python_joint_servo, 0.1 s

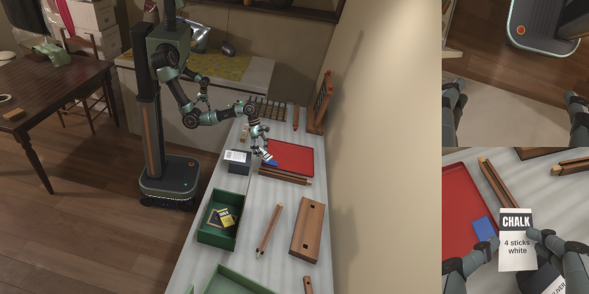R joints 25 11 90 -12 -89 119, 625 -398 935, 40 -40 -82, -59 -80 10, 39, tips 0 -29 145, 12 22 145, -12 33 147. L joints -38 26 109 29 -74 17, 180 321 678, -9 -10 -99, -98 -18 11, 126, tips 0 75 145, 12 -74 147, -12 -74 147. Torso joints 742. Base. Camera 453 -1456 1831, -3 76 -65, 99 11 8
right.servo_j([0.443, 0.194, 1.571, -0.215, -1.559, 2.086])
right.gripper.move(0.039)
right.move_thumb(0.000, -0.029, 0.145)
right.move_index(0.012, 0.022, 0.145)
right.move_middle(-0.012, 0.033, 0.147)
left.servo_j([-0.667, 0.457, 1.910, 0.500, -1.289, 0.303])
left.gripper.move(0.126)
left.move_thumb(0.000, 0.075, 0.145)
left.move_index(0.012, -0.074, 0.147)
left.move_middle(-0.012, -0.074, 0.147)
torso.move(0.742)
base.move(0.000, 0.000, 0.000)

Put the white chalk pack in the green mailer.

right.servo_j([0.378, 0.311, 1.658, -0.150, -1.634, 2.185])
right.gripper.move(0.024)
right.move_thumb(0.000, -0.022, 0.143)
right.move_middle(-0.012, 0.022, 0.145)
left.servo_j([-0.667, 0.456, 1.909, 0.499, -1.289, 0.303])
